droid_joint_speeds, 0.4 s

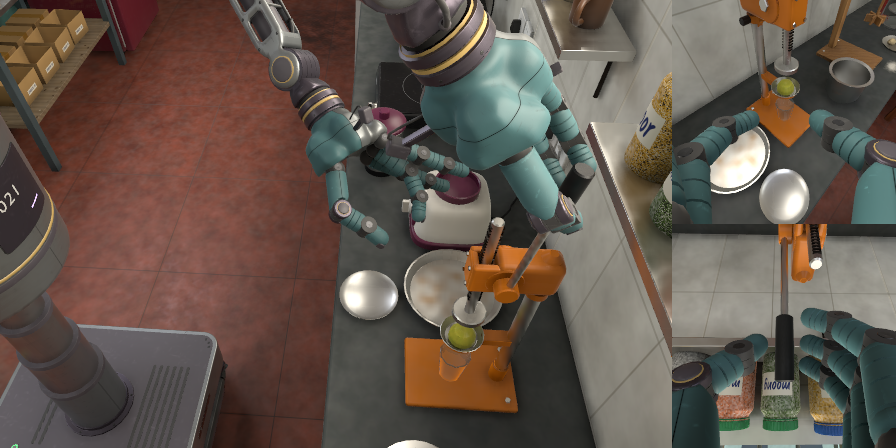R joints -17 49 -18 78 -25 18 -68, 1021 -140 576, 64 1 -77, -2 100 0, 42, tips 0 -36 232, 37 33 235, 0 34 234, -37 34 234. L joints 47 76 43 97 -60 -5 57, 850 48 304, 59 -65 -48, -73 -68 2, 66, tips 0 49 232, 37 -161 210, 0 -46 234, -37 -160 211. Torso joints 431. Camera 794 -600 1024, -6 66 -75, 100 7 -1

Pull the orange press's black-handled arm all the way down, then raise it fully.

[0.01, 0.00, 0.01, -0.01, 0.00, 0.01, -0.01, 0.85, 0.000, 0.013, 0.000, 0.000, -0.014, 0.000, 0.000, -0.012, 0.000, 0.000, -0.010, 0.000, 0.53, 0.50, 0.75, -0.06, 0.10, 0.80, -0.77, 0.67, 0.000, 0.000, 0.000, 0.000, 0.000, 0.000, 0.000, 0.000, 0.000, 0.000, 0.000, 0.000, -0.005]
